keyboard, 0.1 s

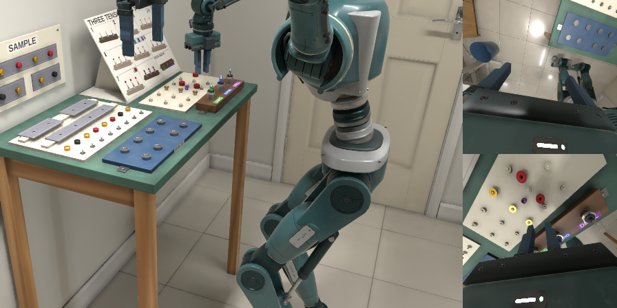R -70 518 1620, 0 100 0, 78 0 63, 22. L -155 261 969, 0 100 0, 32 0 95, 110. Base. Camera 1466, 2 45 89, 100 -5 0

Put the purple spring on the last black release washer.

R> a15 f9 w6 e6
